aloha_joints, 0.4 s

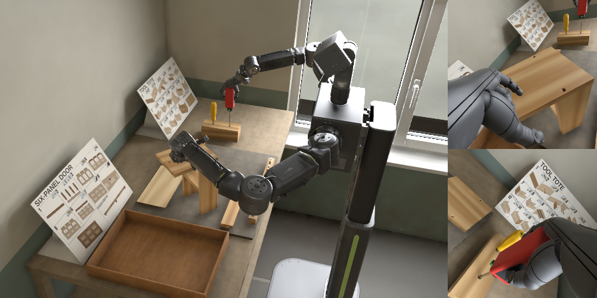R joints 108 73 -119 96 78 -44 27, 561 -403 1058, 0 -1 -100, 100 4 0, 37, tips 13 15 104, 18 65 105, 4 64 106, -11 65 102, -24 65 92. L joints 79 62 -69 91 109 -69 -7, 535 245 1139, -24 -25 -94, -77 64 3, 41, tips 13 -3 104, 13 -76 105, 5 -36 62, -8 -33 55, -18 -33 50. Torso joints 811. Base. Camera 62 1453 2134, 22 -78 -58, -96 -28 2
[1.380, 1.073, -1.202, 1.583, 1.906, -1.211, -0.120, 0.51, 0.013, -0.003, 0.104, 0.013, -0.076, 0.105, 0.005, -0.036, 0.062, -0.008, -0.033, 0.055, -0.018, -0.033, 0.050, 1.888, 1.266, -2.074, 1.670, 1.354, -0.764, 0.475, 0.46, 0.013, 0.015, 0.104, 0.018, 0.065, 0.105, 0.004, 0.064, 0.106, -0.011, 0.065, 0.102, -0.024, 0.065, 0.092, 0.811, 0.000, 0.000, 0.000]

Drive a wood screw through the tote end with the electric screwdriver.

[1.389, 1.073, -1.199, 1.583, 1.907, -1.221, -0.115, 0.52, 0.013, -0.002, 0.104, 0.013, -0.076, 0.105, 0.005, -0.036, 0.062, -0.008, -0.033, 0.055, -0.018, -0.033, 0.050, 1.987, 1.260, -2.130, 1.674, 1.403, -0.800, 0.454, 0.28, 0.013, 0.037, 0.099, 0.017, 0.060, 0.104, 0.004, 0.051, 0.101, -0.010, 0.061, 0.101, -0.023, 0.065, 0.092, 0.806, 0.000, 0.000, 0.000]
